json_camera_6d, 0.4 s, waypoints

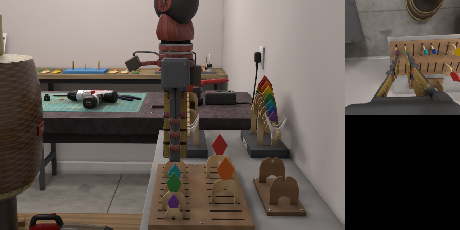R 5 67 981, -1 98 20, 2 -20 98, 18. Camera 382, 0 -98 -19
{"arm": {"position": [0.005, 0.067, 0.981], "rotation": [-1.000, -0.008, 0.015, 0.016, -0.196, 0.980], "gripper": 0.018}}

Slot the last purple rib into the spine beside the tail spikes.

{"arm": {"position": [0.002, 0.121, 0.960], "rotation": [-1.000, -0.008, 0.016, 0.017, -0.187, 0.982], "gripper": 0.018}}
